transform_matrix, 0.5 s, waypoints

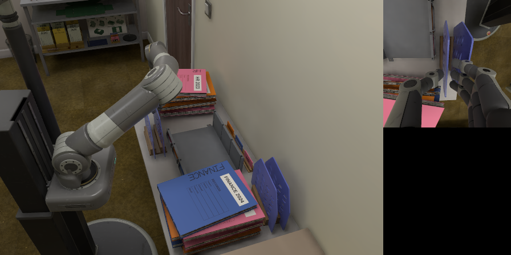R 315 451 236, -7 -1 -100, -97 -23 7, 15, tips 0 -20 176, 30 18 178, 0 18 178, -30 18 178. Base. Camera 413 -758 1181, 5 74 -67, 100 -5 1
matrix: 0.227 -0.971 -0.073 0.315 -0.974 -0.226 -0.013 0.451 -0.004 0.074 -0.997 0.236; gripper: 0.015; thumb: 0.000 -0.020 0.176; index: 0.030 0.018 0.178; middle: 0.000 0.018 0.178; ring: -0.030 0.018 0.178
base: 0.000 0.000 0.000

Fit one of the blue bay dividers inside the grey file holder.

matrix: 0.226 -0.971 -0.072 0.315 -0.974 -0.226 -0.011 0.451 -0.006 0.073 -0.997 0.220; gripper: 0.014; index: 0.030 0.017 0.178; middle: 0.000 0.017 0.178; ring: -0.030 0.017 0.178
